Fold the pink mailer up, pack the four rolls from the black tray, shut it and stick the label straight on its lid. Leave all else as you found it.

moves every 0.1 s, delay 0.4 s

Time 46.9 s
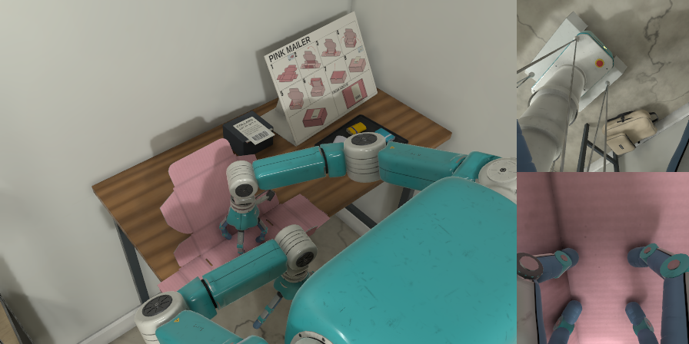C544 R491756452500600500487500401065t500463623i537500623m500541623r461500623e562689457 L519753400500600500436500577126t500605599i604500600m500396600r396500600e459705361

L464499469t500502497
Rm500495500 L461499472t500503496
Rr499500500 L458500479
Rm500494500 L456502492
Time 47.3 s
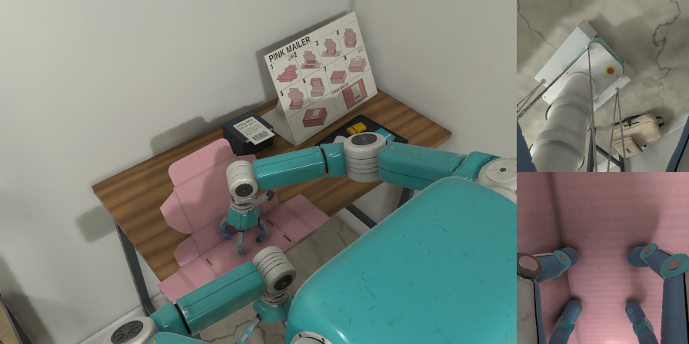C544 R491756452500600500487500401066t500462623i538500623m500541623r462500623e562689457 L506753387500600500436500577126t500603601i604500600m500396600r396500600e447702345

L454503503
Rm500493499 L455503512
L455504517
Rm500493499 L457506522
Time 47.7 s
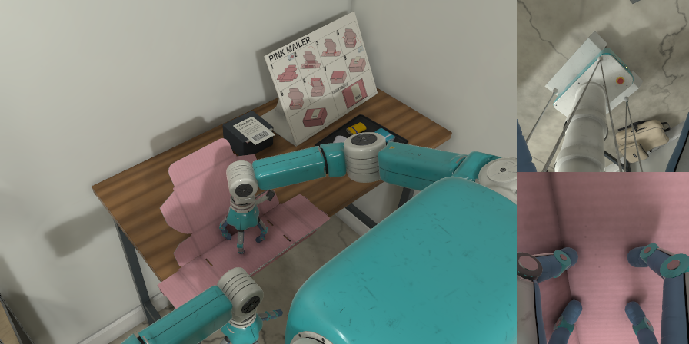C544 R491756452500600500487500401065t500462623i538500623m500541623r462500623e562689457 L490753375500600500436500577126t500603601i604500600m500396600r396500600e438696325

Ri505500502m500499500 L462506526
Rm500503501 L469501527
Rr500500501 L476495526
Rm500503500 L484494526
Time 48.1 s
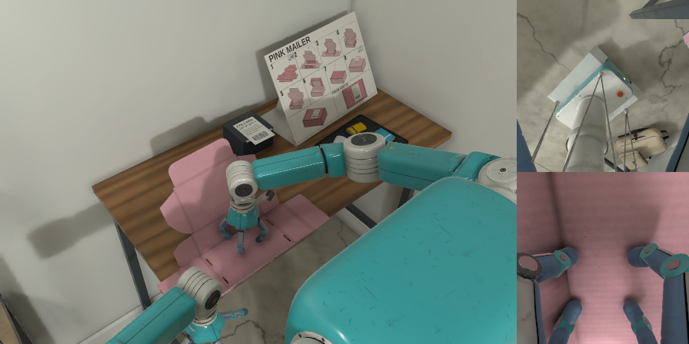C544 R491756452500600500488500401061t500462623i538500623m500536623r461500623e562689457 L470755379500600500436500577126t500603601i604500600m500396600r396500600e434688318

Rm500503500 L491494527
Rm500504500 L499495526r498500497
L506494525
Rm500501501 L513495521r497500496
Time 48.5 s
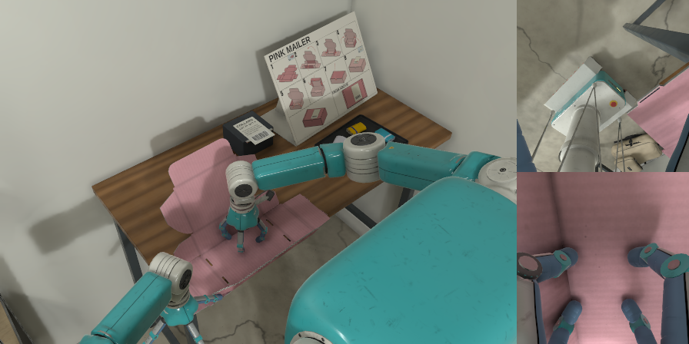C544 R491756452501600501488501401060t500462623i538500623m500535623r462500623e562689457 L456756390500600500436500577126t500603601i604500600m500396600r396500600e434687323

L518496517r496500495
Rm500499500 L522498512r495500494
L524500508
L523502504r496500494
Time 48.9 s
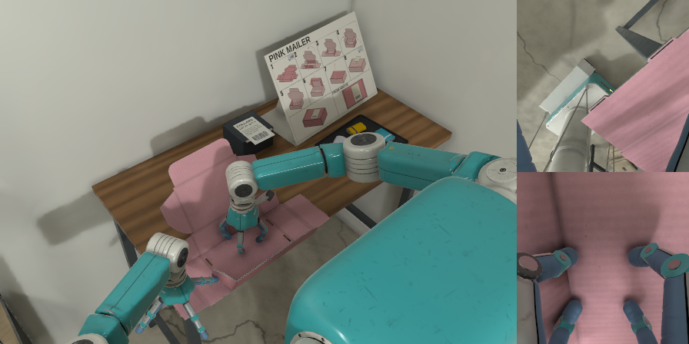C544 R491756452500600501488501401063t500462623i538500623m500538623r462500623e562689457 L455754401500600500436500577126t500603601i604500600m500396600r397500602e436687332

L521504500
Ri504500502 L518506498r496500494
L514506497
Rm500499500 L508503498r496500494
